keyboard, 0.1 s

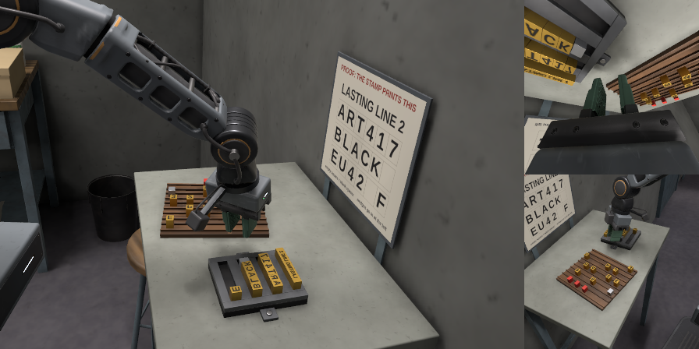R -2 438 665, 10 97 24, -91 -1 42, 23. Camera 1369, 4 45 89, 100 -8 0

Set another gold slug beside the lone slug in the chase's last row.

> w11 e4 l1
